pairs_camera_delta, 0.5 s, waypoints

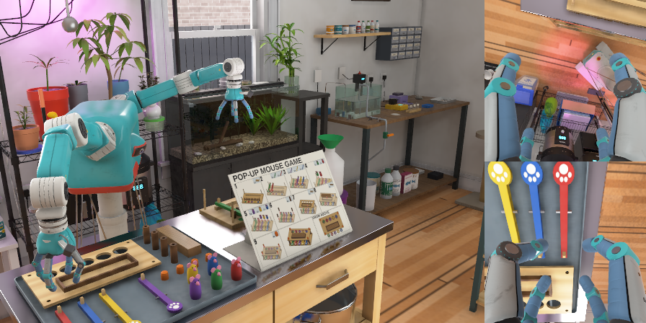R -425 272 1081, 0 96 29, -100 -3 9, 58, tips 0 -36 123, 36 0 123, 0 36 123, -36 0 123. L -33 -193 1989, 2 96 29, 11 29 -95, 126, tips 0 73 123, 73 0 123, 0 -73 123, -73 0 123. Base. Camera 1625, -2 -96 -29

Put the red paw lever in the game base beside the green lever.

R: position x=+1 y=+83 z=+26 rotation rx=+0.0 ry=+0.0 rz=+0.1 grip=+1 thumb thumb_x=+0 thumb_y=+0 thumb_z=+1 index index_x=+0 index_y=+0 index_z=+0 middle middle_x=+0 middle_y=+1 middle_z=+0 ring ring_x=-1 ring_y=+0 ring_z=+0 | L: position x=+0 y=+1 z=+0 rotation rx=+0.0 ry=+0.0 rz=+0.1 | base forward=+0 left=+0 turn_left=+0.0
